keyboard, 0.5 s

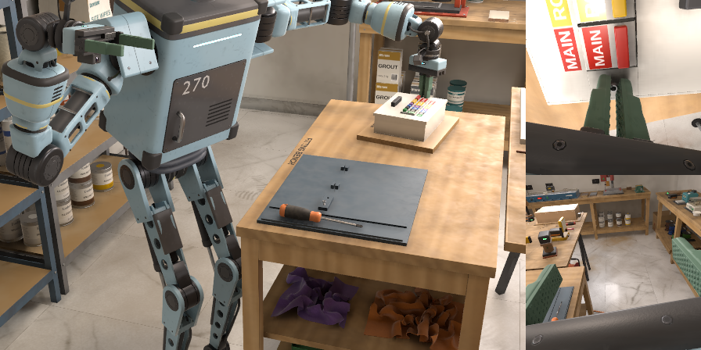R -250 345 1313, 94 7 -33, -32 -15 -93, 110. L 518 730 2161, 1 100 -1, -67 1 74, 8. Base. Camera 1678, 0 43 90, 100 1 0

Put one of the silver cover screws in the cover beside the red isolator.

L> r11 w1 z15
